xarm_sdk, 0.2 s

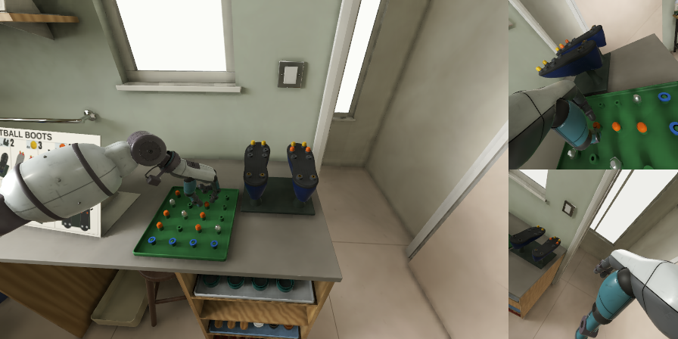R 469 -433 469, 0 0 -100, 100 0 0, 119, tips 21 -14 152, 30 130 154, 6 130 155. L 712 192 39, 0 -1 -100, -48 88 -1, 9, tips 22 -38 152, 23 -78 154, 8 -55 92. Base. Head 3 36. Camera 244 5 514, 81 4 -59, 5 -100 0
right.set_servo_cartesian([469.1, -432.8, 469.2, 179.9, 0.1, 90.0])
right.set_gripper_position(850)
right.move_thumb(21.3, -13.6, 151.9)
right.move_index(29.9, 129.6, 153.6)
right.move_middle(5.7, 130.3, 154.5)
left.set_servo_cartesian([712.1, 192.5, 39.4, -179.2, -0.1, -151.5])
left.set_gripper_position(61)
left.move_thumb(21.8, -37.5, 152.3)
left.move_index(23.5, -78.3, 153.9)
left.move_middle(8.2, -54.5, 92.4)
base.move(0.0, 0.0, 0.0)
head.move(3.0, 36.0)

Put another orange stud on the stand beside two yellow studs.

right.set_servo_cartesian([468.8, -432.9, 469.3, 179.9, 0.1, 90.0])
right.move_thumb(21.2, -13.5, 151.9)
right.move_index(30.0, 129.5, 153.6)
left.set_servo_cartesian([712.1, 192.5, 32.4, -179.2, 0.0, -151.5])
left.set_gripper_position(78)
left.move_thumb(21.7, -35.4, 152.9)
left.move_index(23.4, -80.4, 154.5)
left.move_middle(7.9, -54.5, 92.7)
